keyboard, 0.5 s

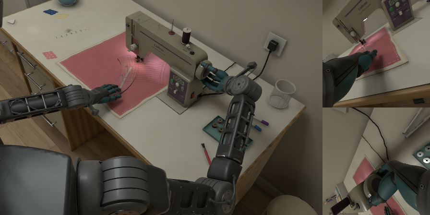R 220 737 860, -72 0 69, 33 88 34, 68, tips 15 4 125, 21 87 125, 3 87 125, -13 82 122. L -162 945 828, 9 99 14, -47 17 -86, 30, tips 55 -104 75, 27 -143 96, 4 -154 101, -17 -145 97. Base. Camera 924, 5 74 67, 100 -7 0

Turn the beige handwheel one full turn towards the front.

R> a1 r1 s2 i33 e1 l32 x15 thumb -1 0 0 ring 1 2 0 L> x15 middle 0 2 2
